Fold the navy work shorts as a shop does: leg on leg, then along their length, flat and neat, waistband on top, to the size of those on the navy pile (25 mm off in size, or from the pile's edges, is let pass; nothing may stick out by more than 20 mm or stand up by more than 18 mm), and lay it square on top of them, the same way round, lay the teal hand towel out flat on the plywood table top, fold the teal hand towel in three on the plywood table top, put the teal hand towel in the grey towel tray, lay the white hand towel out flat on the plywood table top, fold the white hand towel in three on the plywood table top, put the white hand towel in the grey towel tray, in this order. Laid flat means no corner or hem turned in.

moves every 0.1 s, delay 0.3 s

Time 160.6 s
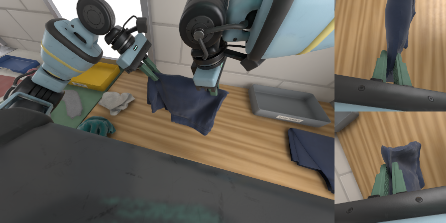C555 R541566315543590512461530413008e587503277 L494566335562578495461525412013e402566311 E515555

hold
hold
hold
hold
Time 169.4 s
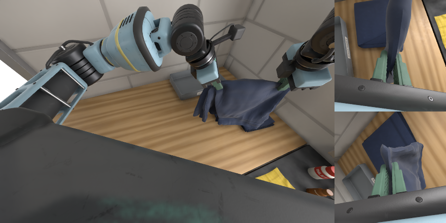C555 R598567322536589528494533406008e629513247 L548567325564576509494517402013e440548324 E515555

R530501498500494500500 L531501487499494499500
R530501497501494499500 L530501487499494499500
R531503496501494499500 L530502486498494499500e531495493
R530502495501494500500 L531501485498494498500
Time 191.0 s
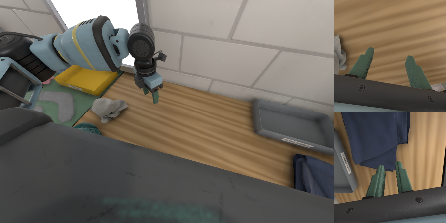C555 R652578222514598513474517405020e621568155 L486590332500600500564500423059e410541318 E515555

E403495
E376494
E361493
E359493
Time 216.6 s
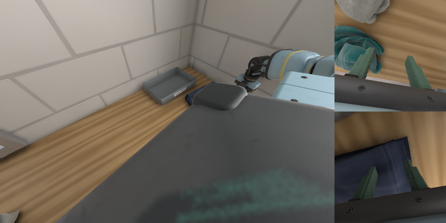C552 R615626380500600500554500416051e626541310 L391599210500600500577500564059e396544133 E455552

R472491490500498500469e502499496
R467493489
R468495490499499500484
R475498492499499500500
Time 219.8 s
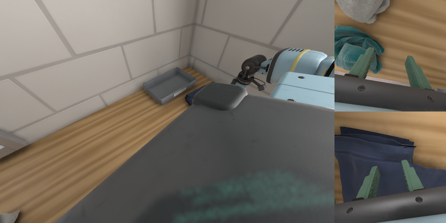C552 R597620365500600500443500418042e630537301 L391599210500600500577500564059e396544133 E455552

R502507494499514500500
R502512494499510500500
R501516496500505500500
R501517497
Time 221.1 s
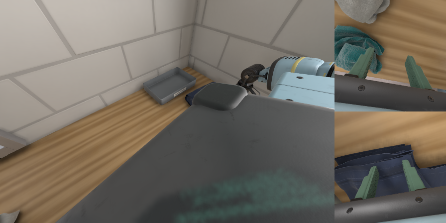C552 R598628361500600500419500442045e631537301 L391599210500600500577500564059e396544133 E455552

R501512499
R501512499
R501511499
R501509499500499500500
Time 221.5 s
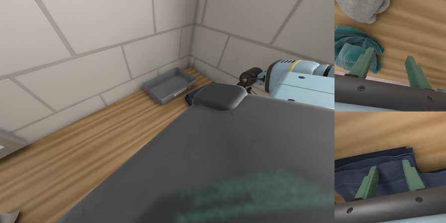C552 R598633361500600500419500442045e630538302 L391599210500600500577500564059e396544133 E455552

R501507499
hold
hold
R501503499
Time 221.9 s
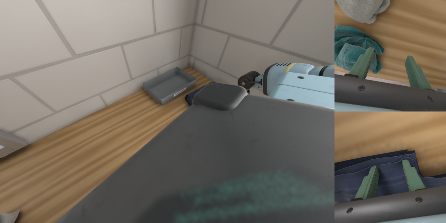C552 R599637360500600500419500442045e630539304 L391599210500600500577500564059e396544133 E455552

hold
hold
hold
hold
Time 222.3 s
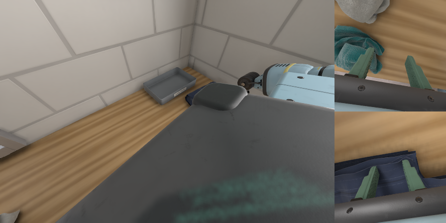C552 R599638360500600500419500441045e630539304 L391599210500600500577500564059e396544133 E455552

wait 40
R500494499
R500486499
R500479499500501499500e504498490
R499475499500501499496e505498488
R497476498
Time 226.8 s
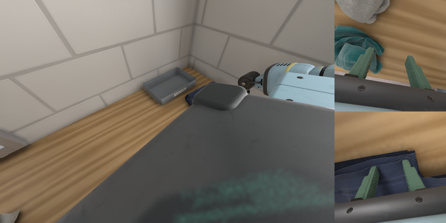C552 R599636360500600500419500441045e630539303 L391599210500600500577500564059e396544133 E455552

R495479498500500500496
R492482497
R489483495500500500495
R485484493
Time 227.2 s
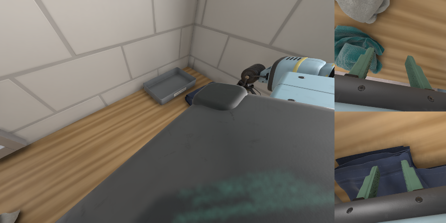C552 R598627360501600500418501442041e631538299 L391599210500600500577500564059e396544133 E455552

R482485491499500500495
R478486490e500501500
R474487489500500500495e500503501
R471489488
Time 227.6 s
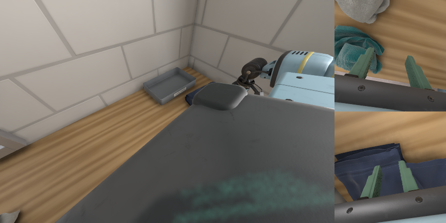C552 R592619357501600500418501442027e632536297 L391599210500600500577500564059e396544133 E455552

R469491486500500500495
R465493485
R465495485
R471497488e494506514
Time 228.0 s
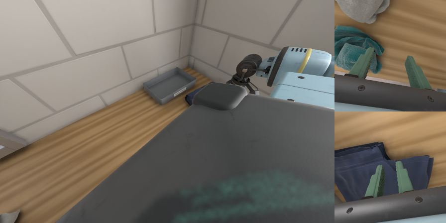C552 R581614352501600500418501442017e632536298 L391599210500600500577500564059e396544133 E455552

R479499491
R489500495
R496500498500500500497
R500500500500500500497
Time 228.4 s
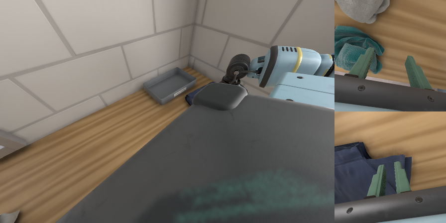C552 R569612347501600500418501442017e630536303 L391599210500600500577500564059e396544133 E455552

hold
hold
hold
R499500500500496500503
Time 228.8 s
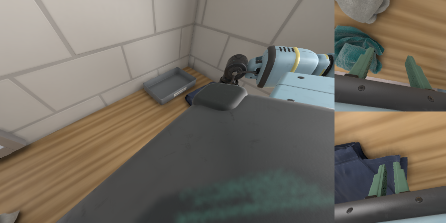C552 R566611345501600500418501442014e629537305 L391598210500600500577500564059e396544133 E455552

R499500501500491500506
R498501501499487500500
R498501502499485500504
R497501502500484500500
R497501503500483501503
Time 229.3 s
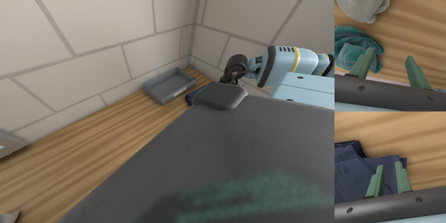C552 R566611345501600500422501437020e629537305 L391598210500600500577500564059e396544133 E455552

R497502503500483501500
R498502503500483500504e498503504
R498503502500483500500
R497503503500483500503
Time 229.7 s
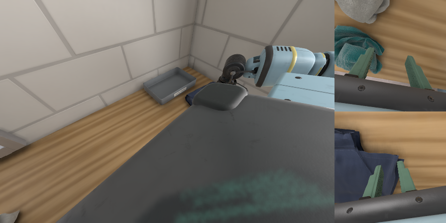C552 R565612346500600500439500421027e628536307 L391599210500600500577500564059e396544133 E455552

R496503503500484500500
R496503503500484500503
R497504503500484500500
R497504504500483500504
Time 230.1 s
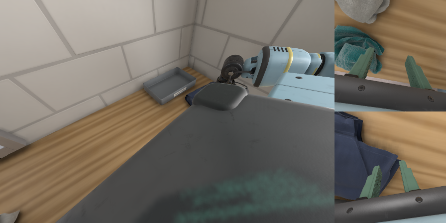C552 R564613348500600500461500408034e627537309 L391599210500600500577500564059e396544133 E455552

R497505504500483500500
R497505504500483500503e496504506
R497506504500484500500e496505506
R496506504500484500504
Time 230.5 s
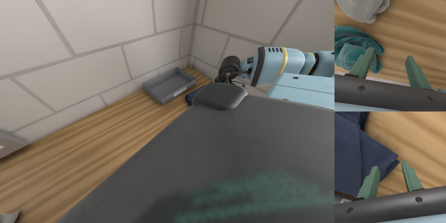C552 R562615349500600500485500401041e626537311 L391599210500600500577500564059e396544133 E455552

R496507504500483500500
R497507504500483500503
R497508504500484500500
R496508504500484500503
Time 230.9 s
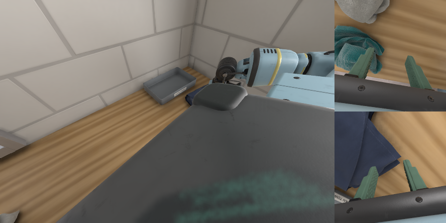C552 R561617351501600500510500400048e624538314 L391598210500600500577500564059e396544133 E455552

R496509505500483500500
R496510505500484500500
R496513505500487500500
R497517505500491500500
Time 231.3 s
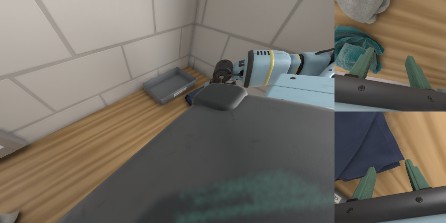C552 R559620352501600500534500406054e622539317 L391598210500600500577500564059e396544133 E455552

R497519504
R498517503500499500503
R499510501
hold
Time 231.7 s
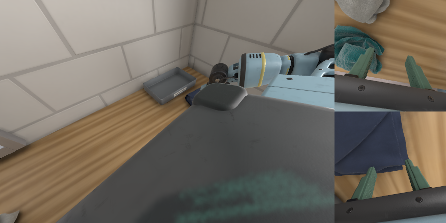C552 R557626354501600500552500415054e620540321 L391598210500600500577500564059e396544133 E455552

R500500500
R500500500500500500497
hold
hold
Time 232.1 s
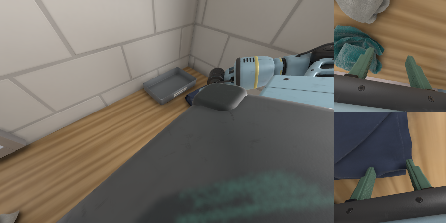C552 R557631355501600500553499415057e618541323 L391598210500600500577500564059e396544133 E455552

R499502500500500500509
R499506500
R499509499
R499511499
R498512499500500501500
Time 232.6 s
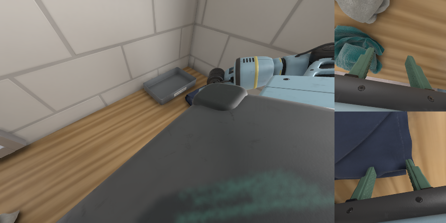C552 R557631355501600500553500415056e618541323 L391598210500600500577500564059e396544133 E455552

R498513499
R499510499
R500507499
R500505500
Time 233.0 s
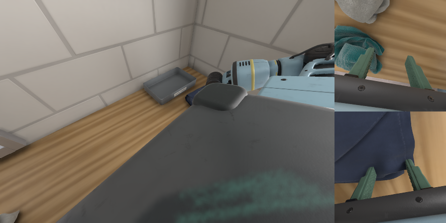C552 R556636355500600500553500415056e616542325 L391598210500600500577500564059e396544133 E455552

hold
hold
hold
hold
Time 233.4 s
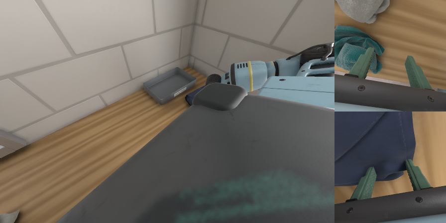C552 R556638355500600500553500415056e615543326 L391598210500600500577500564059e396544133 E455552

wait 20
R500492499
R500482499500500500503
R500471499e511495488
R499463499500500500509e512497486
R499460500
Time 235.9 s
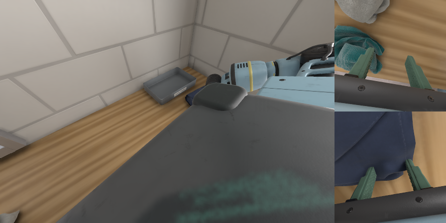C552 R556638355500600500553500415056e616542325 L391598210500600500577500564059e396544133 E455552

R498461500500499500509
R497460501500498500500
R496461502499498500510
R495460503499498500500
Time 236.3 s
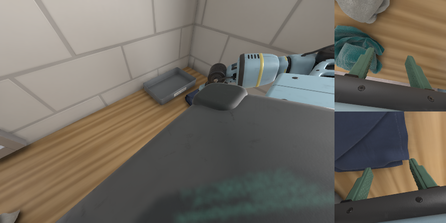C552 R555623355500600500553500415068e620541320 L391599210500600500577500564059e396544133 E455552

R494461503500498500509
R493461504
R493461505500498499510
R492461506
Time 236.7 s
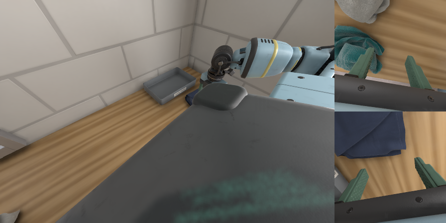C552 R554606355500600500555500417087e621540318 L391599210500600500577500564059e396544133 E455552

R491463506499499500504
R492471505499499500500
R495479504500499500500
R497490502
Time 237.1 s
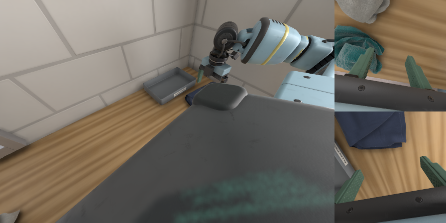C552 R551588358500600501557500418106e619540321 L391599210500600500577500564059e396544133 E455552

R499497500
hold
hold
E502500
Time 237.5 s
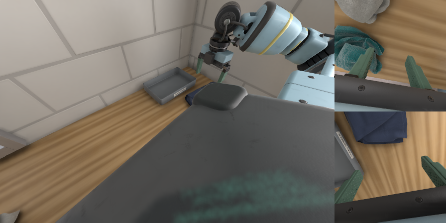C552 R548579359500600500558500419110e616540325 L391599210500600500577500564059e396544133 E455552

E514500
E537500
E567500
E598500
E625500
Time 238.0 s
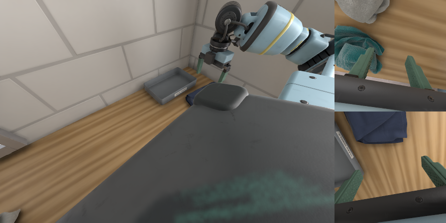C552 R550579358500600500557500418110e617540323 L391599211500600500578500563059e394544134 E456552

E645500
E658500
E662500
E658500
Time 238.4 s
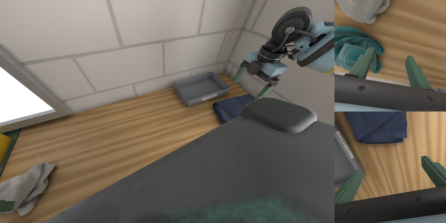C552 R591579334500600500525500403110e642540277 L391599252500600500595500532059e367544178 E476552

E646500
E625500
E597500
E564500
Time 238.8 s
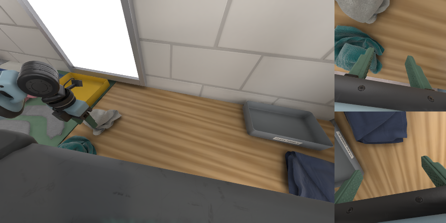C552 R636579255500600500458500409110e640540179 L428599318500600500594500465059e364544276 E515552

hold
hold
hold
hold
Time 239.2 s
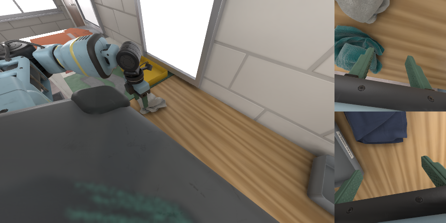C552 R633579196500600500423500436110e604540126 L472599341500600500570500428059e396544330 E541552

hold
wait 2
B498501500
B493506498
B485512496
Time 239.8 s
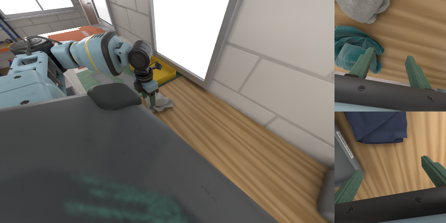C552 R630579186500600500418500442110e596540118 L481599343500600500564500423059e404544339 E545552

B477519494
B470524493
B464529492
B459532491
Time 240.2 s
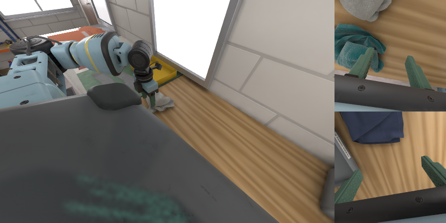C552 R630579186500600500419500442110e595540118 L481599343500600500564500423059e403544338 E545552

B457534490
B456535489
R500500500 B456536489
B458534490
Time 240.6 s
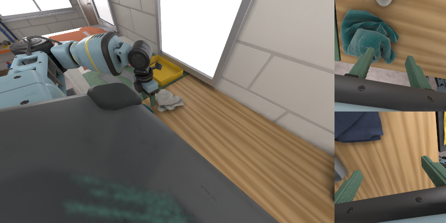C552 R630579186500600500419500442110e599540119 L481599343500600500564500423059e406544339 E545552

B461532491
B465528492
B470524493
B477518494
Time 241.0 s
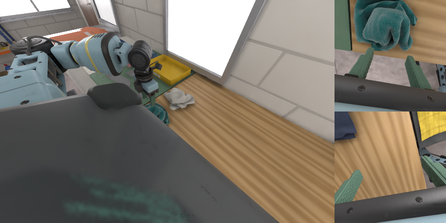C552 R630579186500600500418500442110e599540119 L481599343500600500564500423059e407544339 E545552

B484512496
B492506498
hold
hold
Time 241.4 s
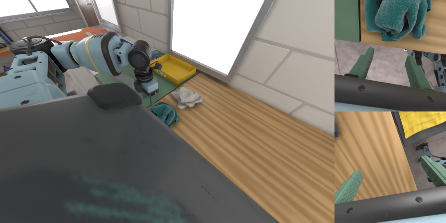C552 R630579186500600500418500442110e598540118 L481599343500600500564500423059e406544339 E545552

hold
hold
hold
hold
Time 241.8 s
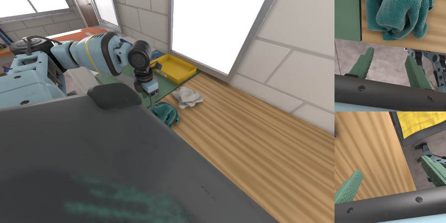C552 R630579186500600500418500442110e595540118 L481599343500600500564500423059e404544338 E545552

hold
L500502500500504500500
L499504500500508500500
L498506499501512500500
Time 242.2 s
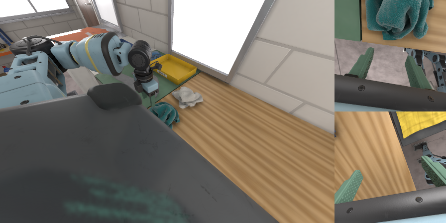C552 R630579186500600500418500442110e596540118 L481599343500600500564500423059e404544339 E545552

L498507499501515500500
L497507499501516500500
L497508499501516500497
L498508499501517500500
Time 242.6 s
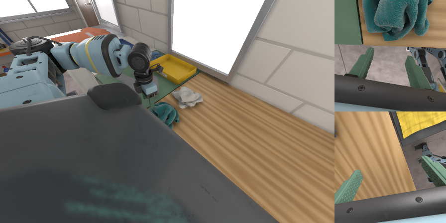C552 R630579186500600500418500442110e596540118 L481601343500600501553501415059e404544338 E545552

L498508499501517500500
L498507500501516500500
L498507500501516500500
L498508499501516500500
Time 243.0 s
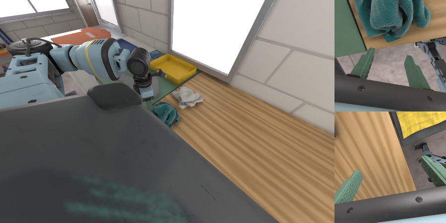C552 R630579186500600500418500442110e596540118 L480604343500600503530502405056e403545337 E545552

L497508499501516500500
L497508499501517500500
L498507499501516500497
L498508499501516500500
